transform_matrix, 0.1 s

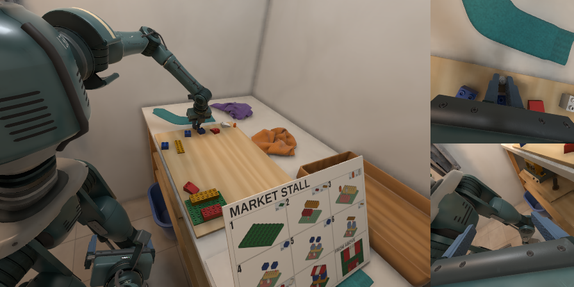R 191 -40 851, -48 77 -42, 87 36 -35, 110. L 279 602 835, -19 36 -92, 87 50 2, 14. Base. Camera 413 -305 1361, -2 82 -57, 99 8 8
right matrix: 0.117 0.867 -0.485 0.191 0.535 0.356 0.766 -0.040 0.836 -0.349 -0.422 0.851; gripper: 0.110
left matrix: -0.461 0.868 -0.186 0.279 0.791 0.496 0.357 0.602 0.402 0.018 -0.915 0.835; gripper: 0.014
base: 0.000 0.000 0.000

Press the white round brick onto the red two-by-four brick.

left matrix: -0.454 0.872 -0.183 0.280 0.795 0.489 0.359 0.601 0.402 0.018 -0.915 0.856; gripper: 0.000
